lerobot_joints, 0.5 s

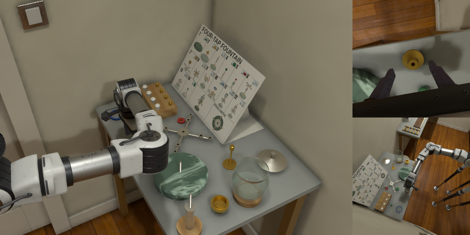R joints 13 83 -102 91 -98 79 -100, 693 289 63, 0 -1 -100, 0 100 -1, 73. Torso joints 675. Base. Camera 317 -633 1063, 38 63 -67, 85 -52 0
{"j1.pos": 13.3, "j2.pos": 83.0, "j3.pos": -102.1, "j4.pos": 91.3, "j5.pos": -97.6, "j6.pos": 78.6, "j7.pos": -100.5, "grip.pos": 66, "t1.pos": 674.9, "forward.pos": 0.0, "left.pos": 0.0, "turn_left.pos": 0.0}

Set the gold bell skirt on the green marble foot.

{"j1.pos": 11.9, "j2.pos": 79.4, "j3.pos": -105.3, "j4.pos": 87.9, "j5.pos": -100.9, "j6.pos": 74.5, "j7.pos": -101.2, "grip.pos": 66, "t1.pos": 674.9, "forward.pos": 0.0, "left.pos": 0.0, "turn_left.pos": 0.0}
